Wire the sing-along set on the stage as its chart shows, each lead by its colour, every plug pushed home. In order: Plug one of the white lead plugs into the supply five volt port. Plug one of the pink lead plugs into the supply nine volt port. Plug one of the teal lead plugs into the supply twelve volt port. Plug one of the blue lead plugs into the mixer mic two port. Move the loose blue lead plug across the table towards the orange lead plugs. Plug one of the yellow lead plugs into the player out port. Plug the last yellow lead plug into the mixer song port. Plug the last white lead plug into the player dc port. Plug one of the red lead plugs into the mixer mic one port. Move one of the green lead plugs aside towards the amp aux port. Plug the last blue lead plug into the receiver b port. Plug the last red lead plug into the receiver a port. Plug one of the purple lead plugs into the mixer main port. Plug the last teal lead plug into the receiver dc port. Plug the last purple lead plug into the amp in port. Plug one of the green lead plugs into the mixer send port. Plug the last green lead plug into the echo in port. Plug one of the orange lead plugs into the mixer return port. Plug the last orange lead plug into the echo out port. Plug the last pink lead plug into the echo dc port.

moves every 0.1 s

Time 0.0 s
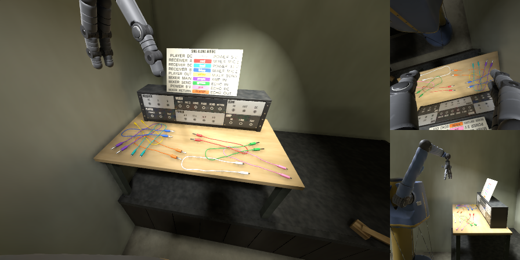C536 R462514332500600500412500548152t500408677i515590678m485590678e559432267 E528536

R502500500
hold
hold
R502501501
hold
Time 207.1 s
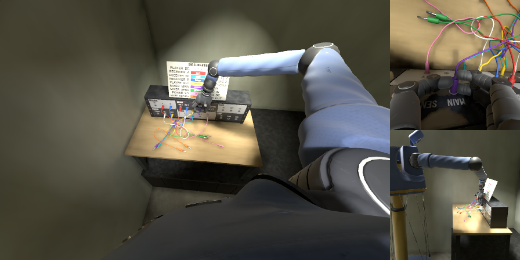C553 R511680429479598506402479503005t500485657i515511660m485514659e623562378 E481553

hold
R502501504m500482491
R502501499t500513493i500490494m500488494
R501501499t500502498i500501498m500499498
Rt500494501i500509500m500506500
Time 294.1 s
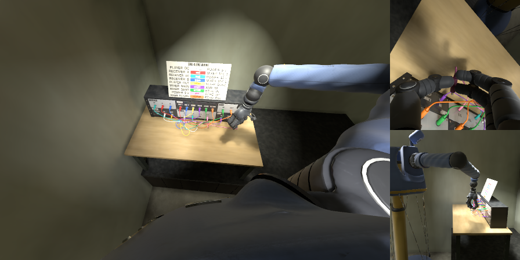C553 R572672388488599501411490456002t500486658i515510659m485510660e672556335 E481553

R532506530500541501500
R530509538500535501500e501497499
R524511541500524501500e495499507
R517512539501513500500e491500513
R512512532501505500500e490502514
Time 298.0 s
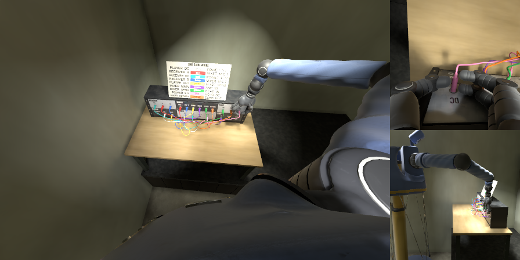C553 R586679421489599503401489501018t500479658i515519659m485519660e666558342 E481553

R502492495m500502500
R502483490500501499500
R499477474500502496500t500501500
R494476459500502494500e506490493
R481478456503502493500e500492500
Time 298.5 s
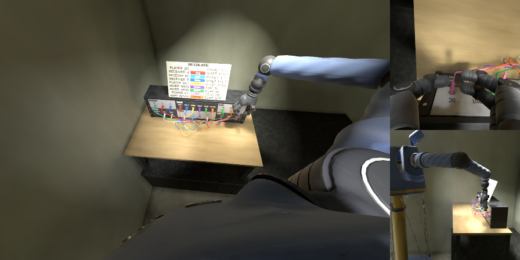C553 R585670411494600504400494503022t500477658i515521660m485522660e669555338 E481553

R465480462507502493500e491494512
R451484476512501495500e480496524
R443484491515501498500
R441484497516500499500
R441485498516500499500
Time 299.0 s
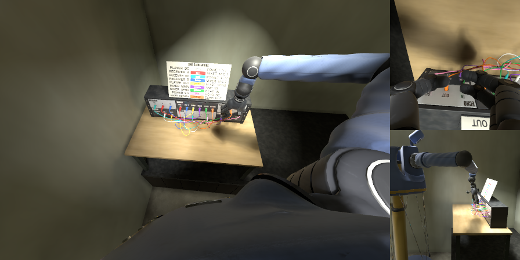C553 R560660401502596526400501505021t500478658i515521660m485521660e661553348 E481553

R442486497516500500500e450496548
R443486497516500500500
R451487498514500499500
R459489499512500499500e439486543
R464492499511499500500e435470540
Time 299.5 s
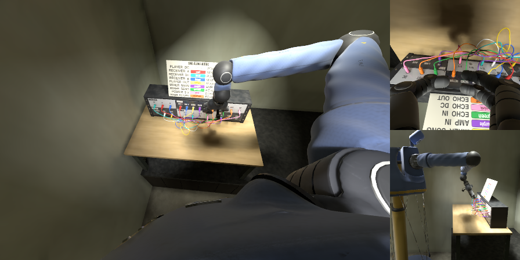C553 R532652401503586551400501505021t500478658i515522660m485521660e635550371 E481553

R467492498510499500500e431461537
R471494498508500499500e427459533
R473492499508501500500e424457528
R474493499508500500500e419456523
R476494499507500499500e417458518
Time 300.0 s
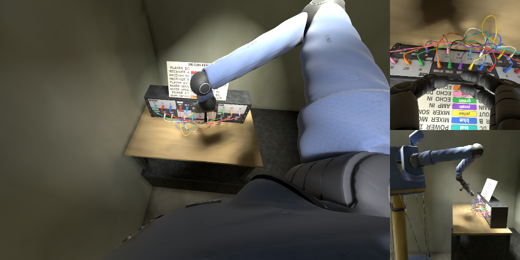C553 R517648401503577563400500505021t500478658i515522660m485521660e602530385 E481553

R476494499507500499500e415462514
R478495499506500499500e418466508
R484496499505500500500e434474503
R492498499e455484500
R499499499
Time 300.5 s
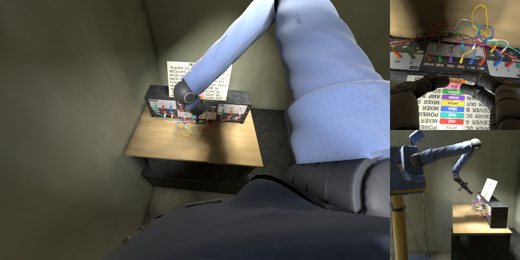C553 R507645401503570572400500505021t500478658i515522660m485521660e572515389 E481553

R501500499500500500500
hold
hold
hold
hold
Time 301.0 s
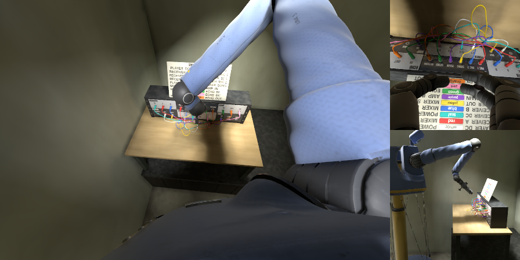C553 R506645401503570572400500505021t500478658i515522660m485521660e570515389 E481553

hold
hold
hold
R502500500
hold
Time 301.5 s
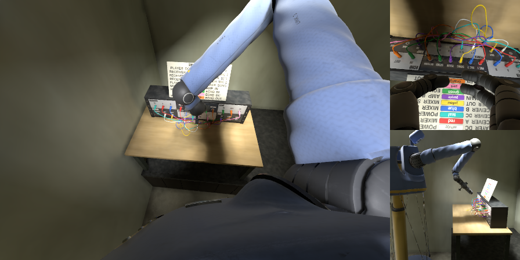C553 R506645401503570572400500505021t500478658i515522660m485521660e571515389 E481553

hold
hold
hold
hold
hold
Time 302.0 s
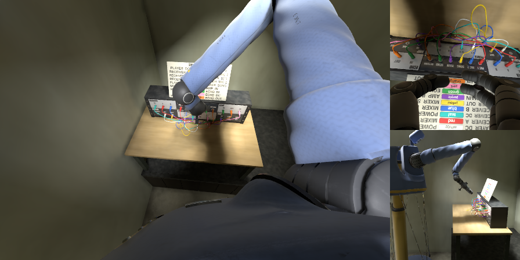C553 R506645401503570572400500505021t500478658i515522660m485521660e571515389 E481553

done
